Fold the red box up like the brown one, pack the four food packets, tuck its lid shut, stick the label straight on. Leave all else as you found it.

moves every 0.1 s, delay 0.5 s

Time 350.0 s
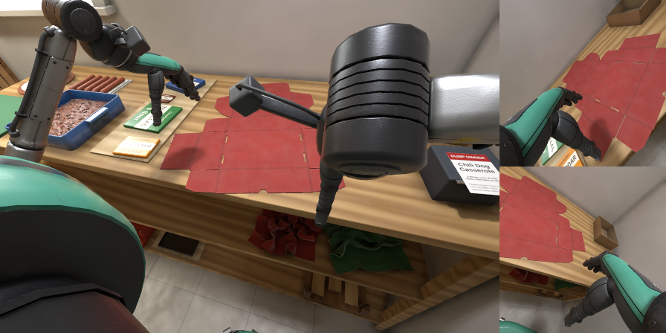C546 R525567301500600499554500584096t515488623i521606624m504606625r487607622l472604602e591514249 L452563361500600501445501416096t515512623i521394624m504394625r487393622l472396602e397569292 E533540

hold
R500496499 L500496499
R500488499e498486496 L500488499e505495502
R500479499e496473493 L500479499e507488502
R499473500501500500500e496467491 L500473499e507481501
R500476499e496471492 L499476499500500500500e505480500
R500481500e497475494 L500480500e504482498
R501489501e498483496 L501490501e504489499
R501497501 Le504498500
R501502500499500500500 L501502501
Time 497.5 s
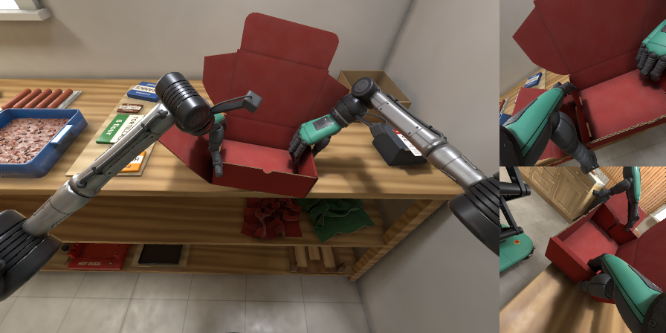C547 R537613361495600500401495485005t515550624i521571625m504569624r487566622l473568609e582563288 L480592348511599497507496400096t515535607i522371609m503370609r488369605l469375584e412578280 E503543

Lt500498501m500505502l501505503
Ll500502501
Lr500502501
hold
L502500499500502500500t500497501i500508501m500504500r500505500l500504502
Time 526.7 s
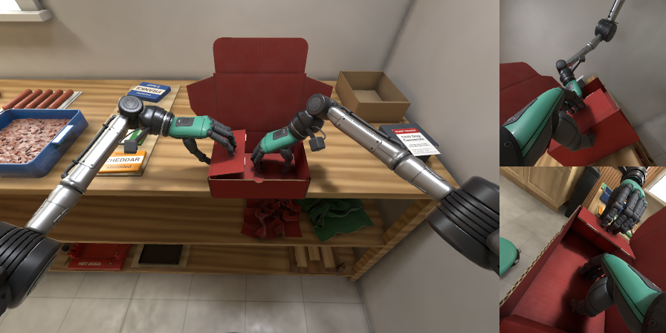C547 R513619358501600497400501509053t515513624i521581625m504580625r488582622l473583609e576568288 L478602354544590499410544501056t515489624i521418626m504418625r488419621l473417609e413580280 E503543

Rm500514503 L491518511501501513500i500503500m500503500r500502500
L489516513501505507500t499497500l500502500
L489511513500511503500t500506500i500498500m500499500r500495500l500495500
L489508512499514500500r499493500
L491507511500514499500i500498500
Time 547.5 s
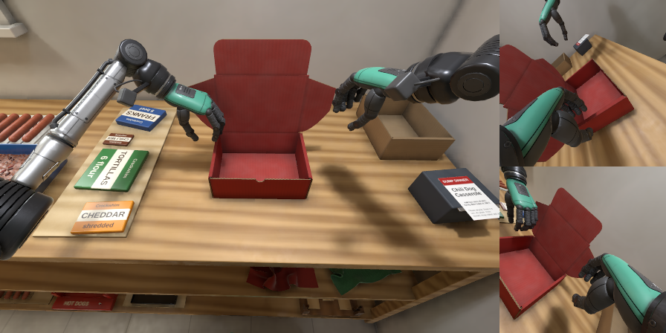C547 R547567350484596524469472591035t515522624i521572625m504572625r488572622l473575609e618552256 L467587360511599505401511490035t515478625i521429625m504428625r487428621l472422609e408568286 E503543

R492496500490514512500 L490477494503469493500
R491496500490514511500 L491477494503469493500
R491496500491514511500 L493478494501470493500
R490496500490514512500 L498481495497471491500
R490497500490513512500 L502483496493472489500
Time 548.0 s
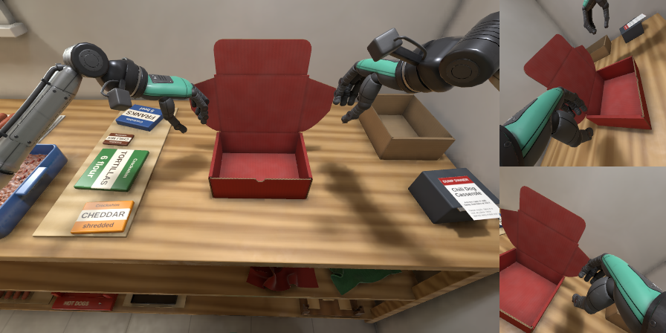C547 R544564350472595516499483599035t515522624i521572625m504572625r488572622l473575609e615554262 L462576358515597518422523442034t515478625i521429625m504428625r487428621l472426609e394569273 E503543

R490497500489512512500 L508487497488474487500
R490497499489512513500e493500509 L511490497485476486500
R489497499489513513500 L515493498483479484500
R489498498490513512500 L516494498482480483500
R489498498490513512500 L516495497481481483500
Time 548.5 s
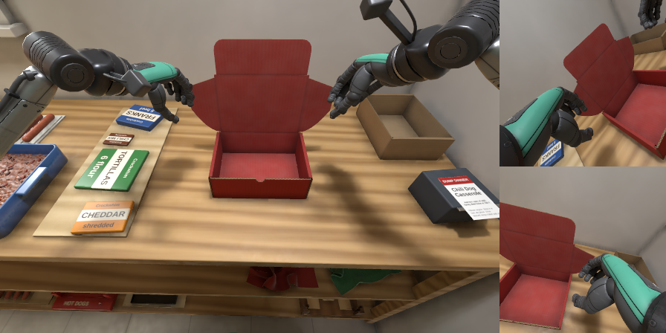C547 R539562350456589508525503597035t515522624i521572625m504572625r488572622l473575609e610556268 L460565355518595525465530411034t515478625i521429625m504428625r487428621l472426609e391569269 E503543

R490498498490513513500 L516495497482481483500
R489498498489512513500 L516495497482481483500
R489497499489512512500 L516496496482480483500
R489497498489512512500 L516496496481480483500
R489498498490513512500 L516497496481481483500
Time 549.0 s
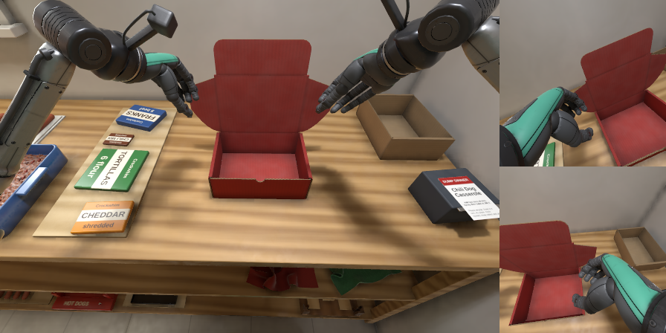C547 R533560349439579504542528586035t515522624i521572625m504572625r488572622l473575609e606557273 L467562353538592508507506400034t515478625i521429625m504428625r487428621l472426609e401571278 E503543

R489498498490513513500 L516496496482481483500e508496508
R489498498490513513500 L516496496482481483500e498490506
R489498497489512513500 L515496496482480483500e494488505
R488498497489512512500 L516497495482480483500e498493503
R489498498490513512500 L516497495482480483500e498495502
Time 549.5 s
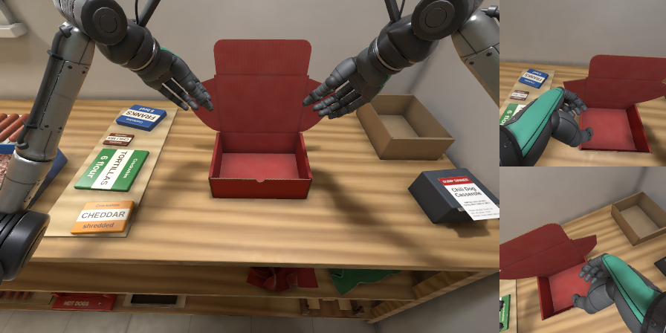C547 R527559348424565506550553569035t515522624i521572625m504572625r488572622l473575609e601560276 L477559351563577498535469412034t515478625i521429625m504428625r487428621l472426609e412573285 E503543

R488498498490513512500 L517497494482481482500e504501502
R488498497490513513500 L517497494482481482500
R490498497491511512500 L515497494484483484500
R494498498494506507500 L509498497490490491500
hold
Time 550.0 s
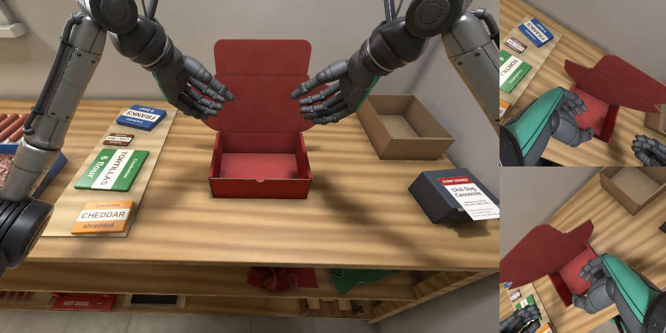C547 R521557348414549513549574545035t515522624i521572625m504572625r488572622l473575609e598563277 L486557349584555503546433442034t515478625i521429625m504428625r487428621l472426609e412569287 E503543

R500499500500500500500 L500499500
L499499500500500500500
hold
L500500500
R500504500e498505501 L500504500e503506500
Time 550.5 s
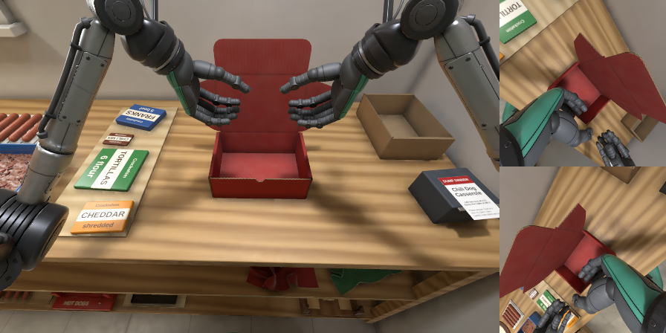C547 R517556347410538521542586528035t515522624i521572625m504572625r488572622l473575609e595566278 L492555348592538513540414468034t515478625i521429625m504428625r487428621l472426609e416572287 E503543

R500512501e495518502 L500513500e507517501
R499522501499500500500e492530504 L500522500499500500500e509529502
R500527501e491537505 L501527501e510534503
R500525501e491537505 L501524501e510533504
R500519499e491533507 L500518500e510530506
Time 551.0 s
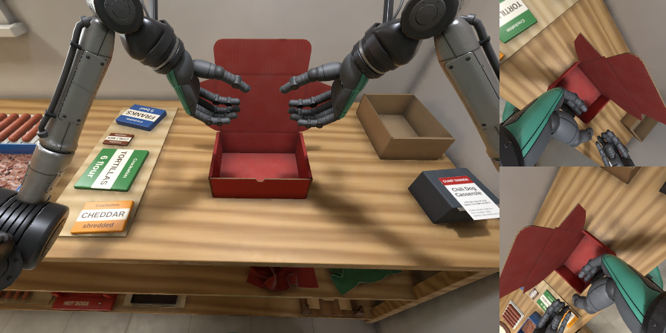C547 R517556347410538521542586528035t515522624i521572625m504572625r488572622l473575609e595566278 L491555348592538513540414468034t515478625i521429625m504428625r487428621l472426609e416572287 E503543

R499509498501500500500e491524508 L500509498501500500500e511523507
R499501498e493513505 L500501498e508512504
hold
hold
R500501499
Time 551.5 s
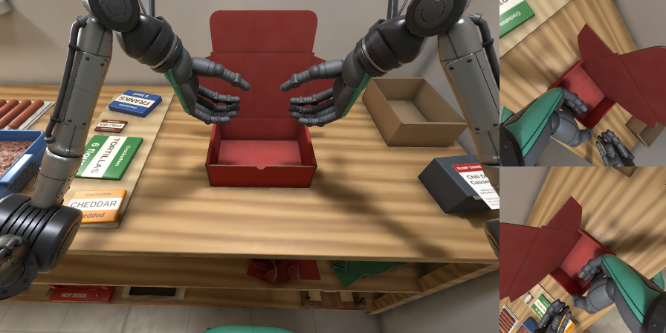C549 R517557343410538521542586528035t515522624i521572625m504572625r488572622l473575609e591569275 L491556344592538512540414469034t515478625i521429625m504428625r487428621l472426609e419575284 E503543

hold
Li500499500
Lt509495500i501487501m500495502r500499501
Lt537478494i505461495m500474504r499487502l499496500
Lt551458480i509444484m501441494r496464499l493485498
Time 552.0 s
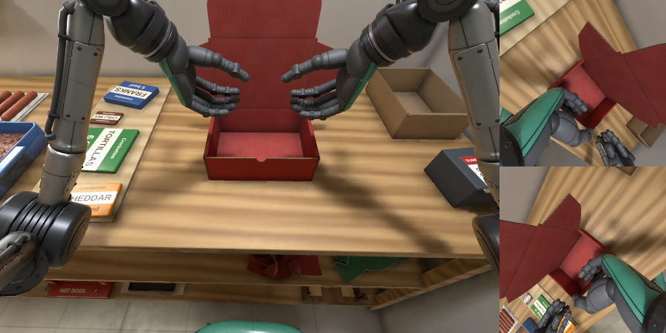C550 R517554342410538521543586528035t515522624i521572625m504572625r488572622l473575609e589572276 L491553343592538513540414468034t515478625i521429625m504428625r487428621l472426609e423577284 E503543

Lt545446466i511444472m502427475r492443487l484463486
Lt519453466m502448475r491443475l482459477
Li504484485m501475481r494465479l486467475
Lt497489493i502492490m500489489r497483484
Lt498496498m500493492r499491490
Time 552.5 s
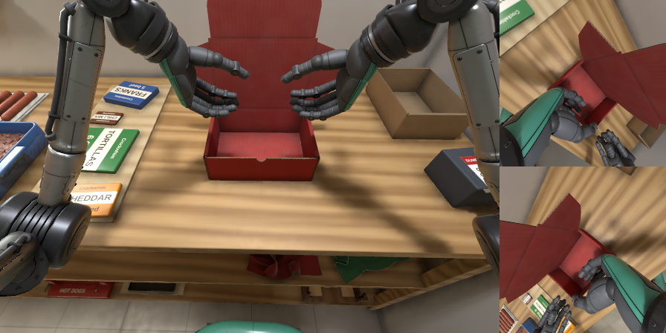C550 R517554342410538521543586528035t515522624i521572625m504572625r488572622l473575609e589572276 L491553343592538513540414468044t538467624i524404625m504413629r487420623l471424609e422577284 E503543

Lt500498499
hold
hold
Rt509505501i501512501m500505501r500501500
Rt535520495i505536497m500522503r498514502l498504500
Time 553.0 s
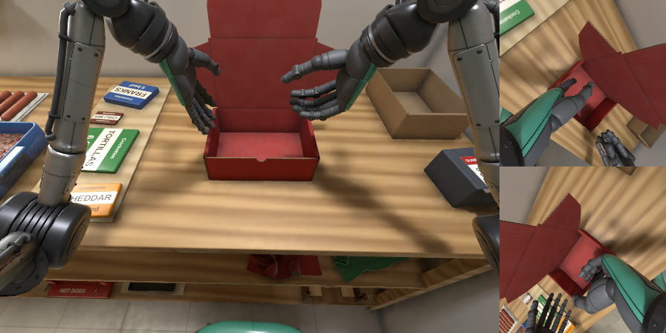C550 R517554342410538521543586528035t515522624i521572625m504572625r488572622l473575609e589572276 L491553343592538513540414468050t569414588i534355594m506344599r477355597l451377582e422577284 E503543

Rt550541481i510559482m501555496r496534500l491519497
Rt543557464i511559469m502568481r492562483l484534488
Rt521547467i508538473m502556475r491559473l482538480
Rt503529478i504517483m501530479r494535478l487527480
Rt499511492i502506493m501513487r497516484
Rt498504498m500507492r499507492l497508490
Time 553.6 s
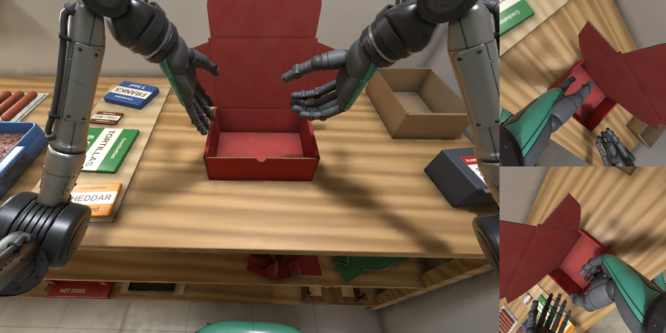C550 R517554342410538521543586528040t527527625i522585626m504579627r487575622l473575609e589572276 L491553343592538513540414468047t569412587i534354593m506346601r477352593l451376582e422577284 E503543

Rt499502499
hold
hold
B499504500
B496511501
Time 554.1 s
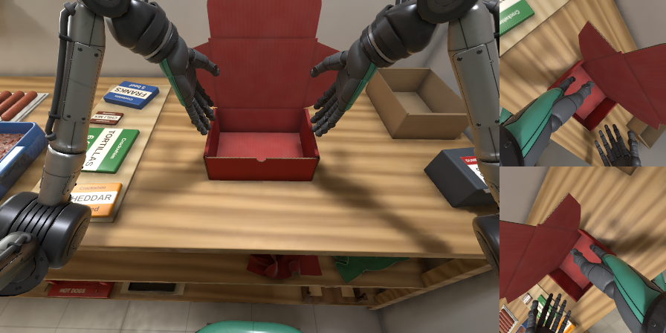C550 R517554342410538521543586528048t570586588i534645595m505652603r478643599l453619588e589572276 L491553343592538513540414468047t569412587i534354593m506346601r477352593l451376582e422577284 E503543

B493520501
B491529502
B489537502
B487543503
B485547503
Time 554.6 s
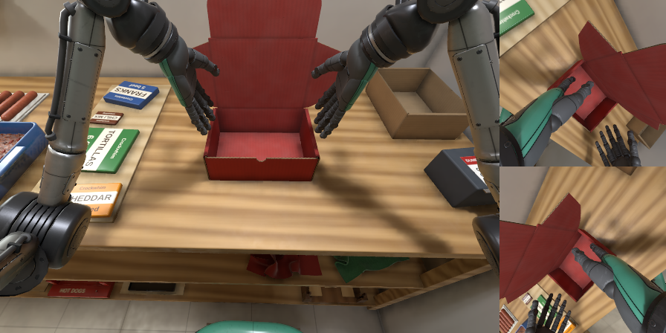C550 R517554341410538521542586528049t569588587i534646593m505657598r477647595l451624582e588572276 L491553343592538513540414468047t569412587i534354593m506346601r477352593l451376582e422577284 E503543

B484552503
B483555503
B482556503
B482556504
B482555504
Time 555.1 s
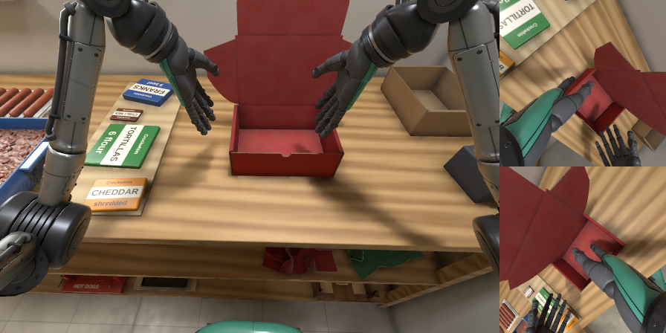C550 R517554341410538521542586528049t569588587i534646593m505657598r477647595l451624582e586572275 L491553343592538513540414468047t569412587i534354593m506346601r477352593l451376582e420577283 E503543

B483553503
B485549503
B487544502
B489537502
B490529502
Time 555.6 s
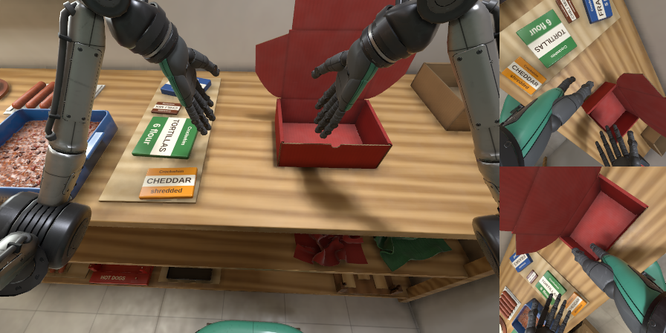C550 R517554341410538521543586528049t569588587i534646593m505657598r477647595l451624582e589572276 L491553343592538513540414468047t569412587i534354593m506346601r477352593l451376582e423577284 E503543

B493521502
B496513501
hold
hold
hold
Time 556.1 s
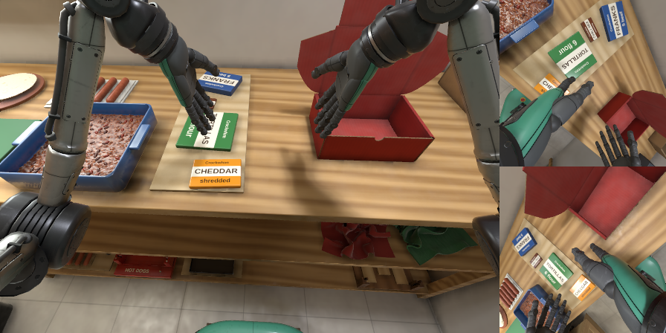C550 R517554342410538521543586528049t569588587i534646593m505657598r477647595l451624582e588572276 L491553343592538513540414468047t569412587i534354593m506346601r477352593l451376582e422577284 E503543

hold
hold
hold
hold
hold
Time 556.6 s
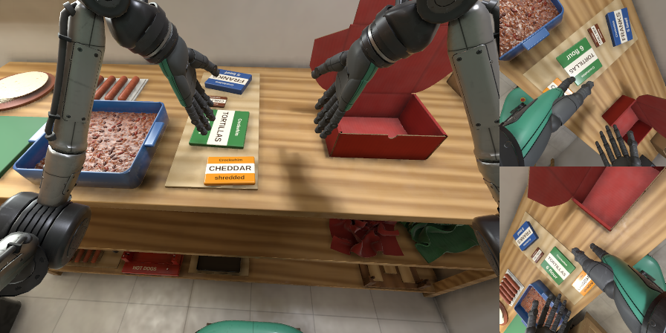C550 R517554342410538521543586528049t569588587i534646593m505657598r477647595l451624582e589572276 L491553343592538513540414468047t569412587i534354593m506346601r477352593l451376582e423577284 E503543

R487504513 L490504513500501500500e486493500
R473507526500501500500 L479508526e473484500
R464509534500502500500 L471510536500501500500e471481501
R464510534 L470510536e482485502
R466510533500502500500 L472510535500501500500
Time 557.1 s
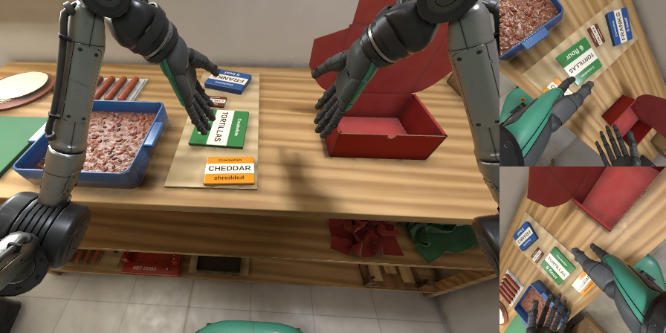C550 R517554342410538521543586528049t569588587i534646593m505657598r477647595l451624582e589572276 L491553343592538513540414468047t569412587i534354593m506346601r477352593l451376582e423577284 E503543

R467510533 L474509534500501500500
R466511533501502500500 L474511534500501500500
R466513532501502500500e474485514 L474514533501501500500
R469516529e481484512 L478519529
R475520524500502500500e483489509 L484522523
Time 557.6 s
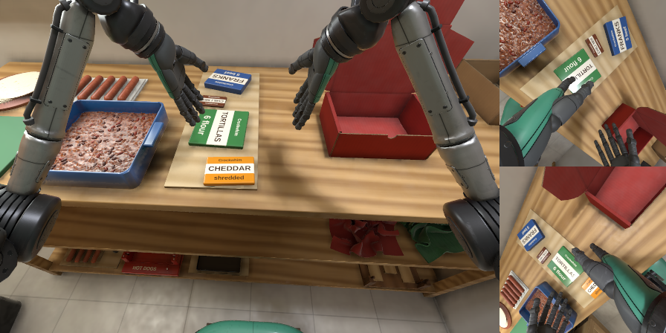C550 R503558354410538522543586527049t569588587i534646593m505657598r477647595l451624582e577568285 L481557356592538511539414468047t569412587i534354593m506346601r477352593l451376582e413570285 E503543

R483528515500502500500e487501502 L493528513500500501500
R490530508 L499528506
R496521502 L501519501
hold
R500500499 L500500499
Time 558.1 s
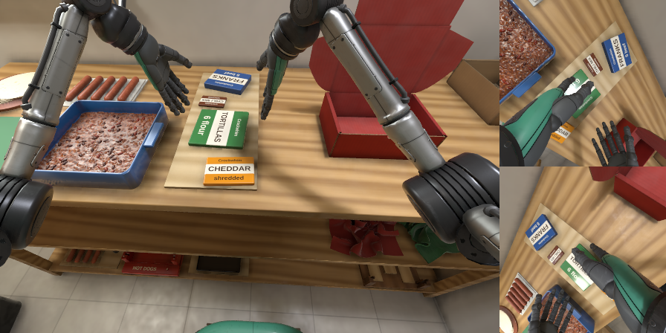C550 R487565370410538524543586527049t569588587i534646593m505657598r477647595l451624582e564562291 L468565372592537508538414466047t569412587i534354593m506346601r477352593l451376582e413567287 E503543

hold
hold
hold
hold
L500499499
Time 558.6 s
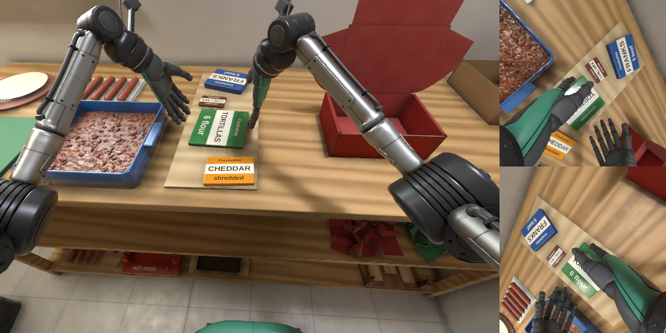C550 R483574373411537525543586526049t569588587i534646593m505657598r477647595l451624582e562565290 L467574375592538508538414466047t569412587i534354593m506346601r477352593l451376582e413569286 E503543

L500498498
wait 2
L500500500
hold
R501501503 L501501503
R503503508 L503502507
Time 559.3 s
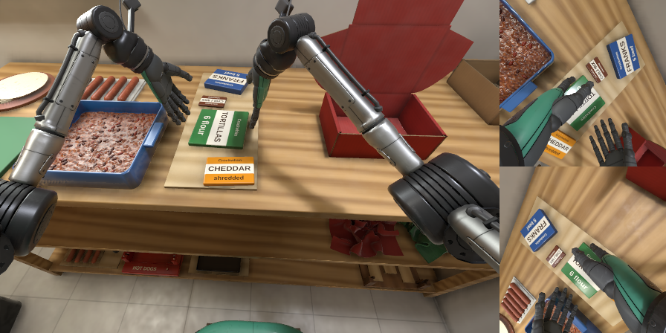C550 R483574373411538525544586526049t569588587i534646593m505657598r477647595l451624582e562565290 L467574374592538509539414466047t569412587i534354593m506346601r477352593l451376582e413569286 E503543

R502509509 L504509508
R499519506 L505519505
R496523502 L506523501
R493518500 L507518499
R491508500 L509509498500500499500
R488502500500500501500 L511503498500500498500
R487501501500500503500 L513500498500500497500m500496494
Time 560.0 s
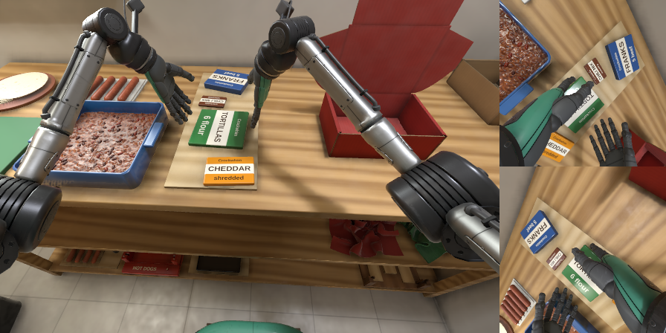C550 R483578376411537525544586526049t569588587i534646593m505657598r477647595l451624582e561565290 L468577377592538508539414466047t569412587i534354593m506346601r477352593l451376582e415569286 E503543

R486501501500500504500r500501499 L514500499499500496500m499496494
R486501501500500505500r500498502 L513500499
Rm498496505r500496505 Lr499503504
R492499501m498494509r499494509 L508498499r499505507
R493494500m498492511r499492511 L507493500m498502503r499506508
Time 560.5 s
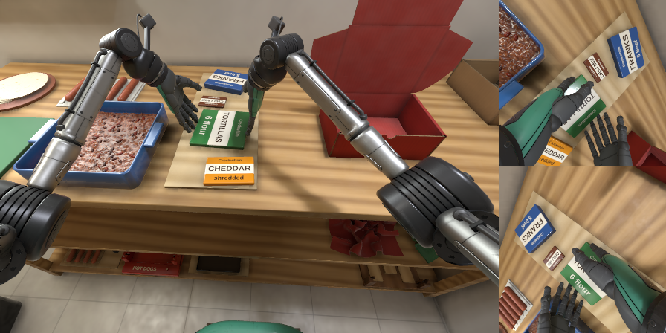C550 R480583377411538525544586526050t569588587i534646593m507658596r477649592l451624582e558566290 L472582377592537509538414466048t569412587i534354593m506344599r478351593l451376582e417572286 E503543

R493483500501498505500m498491513r499491512 L507482500m498503504r499506508
R493469499m498489514r500490514 L507470499500499495500m499504505
R492459498501497505500m498489514r500489515 L508460498m500504505r500506509
R492455498501497505500m498488515r500488515e498482508 L508458497500498496500m500504505r501507509
R491455498500496505500m498488515r500487516e497480508 L508456498500498495500m500504505
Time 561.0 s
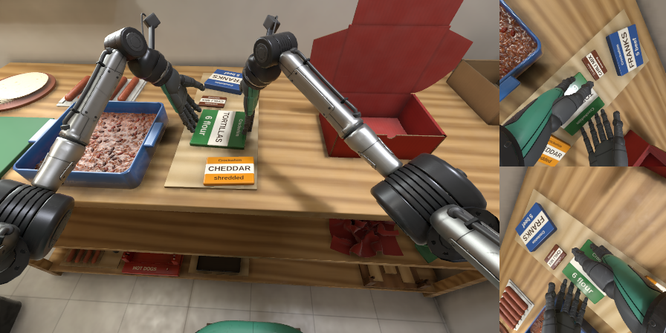C550 R478582377411538526544586525052t569588587i534646593m506662590r477653585l451624582e556565291 L474581376592537509538414467051t569412587i534354593m505339592r477348588l451376582e418572286 E503543

R492456499500496505500m498487516r501487516e495480507 L509458499500498495500m500504505r501510512
R491464499m499488515r501487515e495485504 L509465499m500504505r501511513
R491479498501498506500m499488515r502487515 L509480498m500504505r501512515
Rm499487515r502487515 Lm500504504
Rr502487515 Lm501504504r502513516
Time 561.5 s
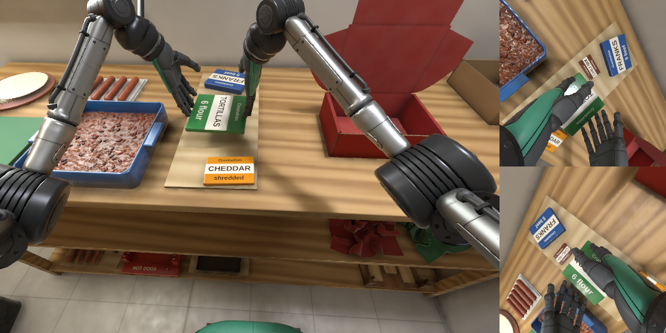C550 R478565377411538523544586527050t569588587i534646593m505659594r476650589l451624582e556557294 L474564376592538513540414468050t569412587i534354593m505340593r476348588l451376582e418565290 E503543

Rr501487515 Lr502514517
Rr501487515 Lm501504504r502515518
Lm500503504r502516519
Lr502517520
Rr501487515 Lm500503503 B500495500
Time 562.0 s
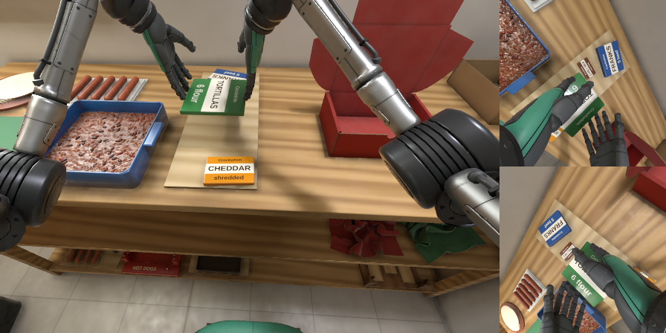C550 R478557377410539521543586528049t569588587i534646593m506658597r477649592l451624582e555552296 L474556376591539514541414469050t569412587i534354593m505340593r476349588l451376582e418561292 E503543

Rm498488513 Lm500503503r502518521 B499485500
Lr502519521 B499472501
Rr501488514 Lm500502502r502520522 B499461501
Rr501489513 Lm500502502r502521522 B499452500
Lm500502502r502521523 B498445500
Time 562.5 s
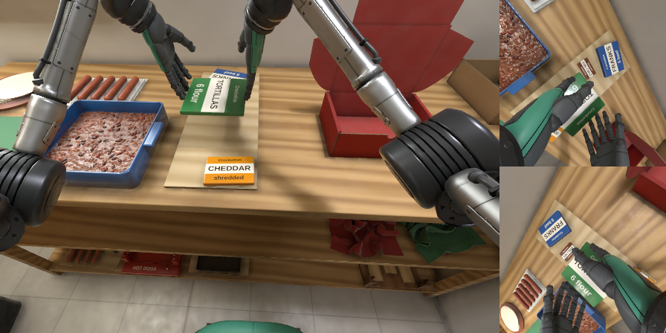C550 R478557377410539521544585528049t569588587i534646593m506657597r477649593l451624582e555552296 L473556376591539514542414469050t569412587i534354593m506340593r477349589l451376582e418561292 E503543

Rr500489512 Lm500502501r502522523 B498439501
Rm497490511r500489512 Lr503522523 B498435502
Rr500490511 Lm501501500r503523523 B498432501
Lr503524524 B497432501
Rr500491510 Lm500501500 B498435500
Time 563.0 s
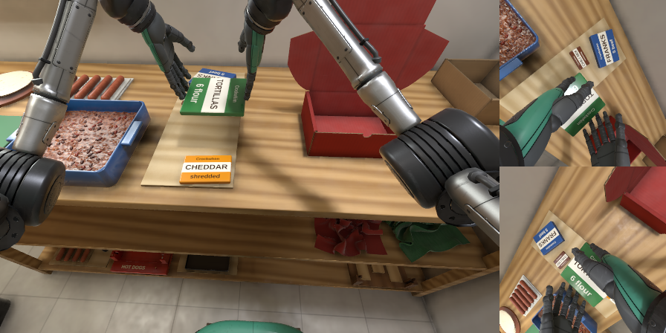C550 R479557377410539521544585528049t569588587i534646593m506656599r477648594l451624582e552551296 L473556376591539514542415469050t569412587i534354593m506340594r477350590l451376582e416561292 E503543

Rm497491510r500491509 L511498499m500500499r503524523 B498440501
Rr499492508 Lm500500498 B498446500
Rr499493507 Lm500499498r503524523 B498453501
Rm496492510r499494506 Lm500499497r503525523 B499463500
Rr499495505 Lm500499497r503525524 B499474501
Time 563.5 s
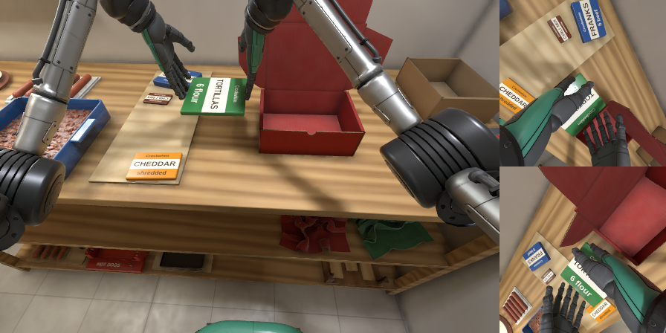C550 R479557377410539521544585528049t569588587i534646593m506656599r478647594l451624582e554551296 L473556376591540514542415469050t569412587i534354593m506341594r477350591l451376582e418561292 E503543

Rr499495505 Lm500499496 B499486500
Rm496491510r499496505 Lm501498496r504525523
Rr499496504 Lm501498495r505525524
Rm496492509r499496504 Lr505526524
Rm496493508r498497503 Lm501498495
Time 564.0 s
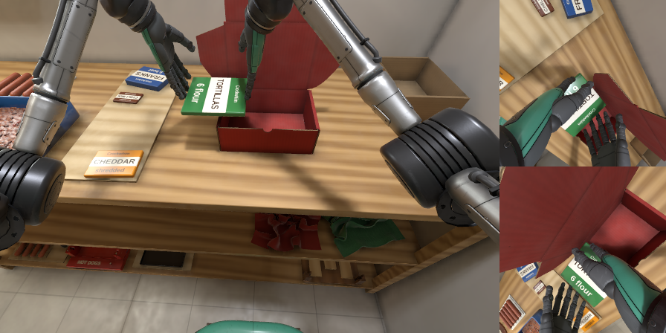C550 R479557377410539521544585529049t569588587i534646593m506657597r477649592l451624582e554551296 L473555376591540514542415469050t569412587i534354593m505341594r476351592l451376582e417561293 E503543

Rr498497502 Lr505526525
Rr498498502 Lm501498495r506526525
Rm496493508r498498501 Lm500501501
Rm496493508r498498501 Lm500502503
Rm496494507r498498501 Lm499502503
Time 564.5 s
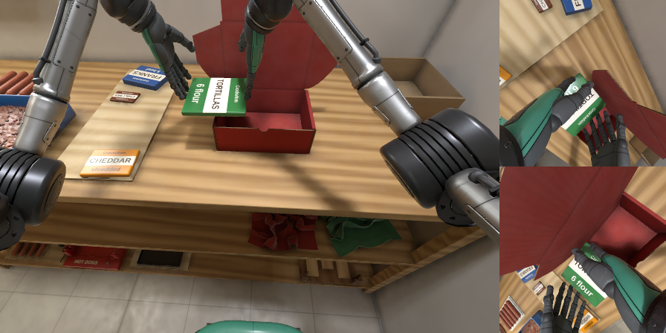C550 R479557377410539521544585529049t569588587i534646593m506657597r477649591l451624582e556551296 L473556376591539514542414470050t569412587i534354593m506340593r476351592l451376582e419561292 E503543

Rm496494507r498498501 Lm499502502r507526523
R499499499500500501500m496494507r498498501 L502499500500500499500r507525522
R491497498499499507500m496494507 L512498502501501493500r507524522
R481495497499498513500m496495506r498498501 L522497505502502487500r506520517
R481496496499498512500m497496505r498499501 L520498503502502488500r504517514
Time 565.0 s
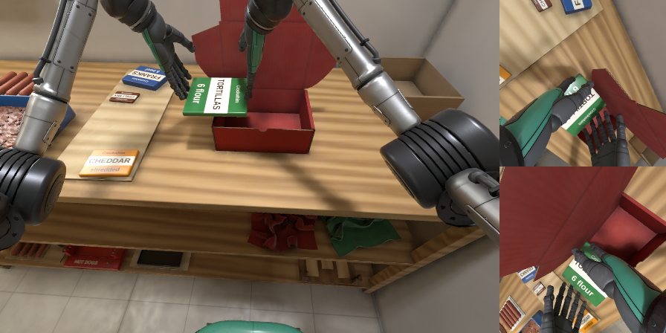C550 R479557377410539521544585529050t569588587i534646593m506658596r477651589l451624582e555552296 L473556376591539514542414470049t569412587i534354593m506342596r476352593l451376582e419561292 E503543

R491496497500499506500r498496505 L514497499501502494500m500500499r504522520
R509498497500499504500m497491513r499494508 L527497497501501496500r504524523
R527498498500500505500m497491513r499494508 L545498499
R539498500m497491511r499495507 L558498501501502494500r503522521
R541498500r499495506 L561498502m500500499
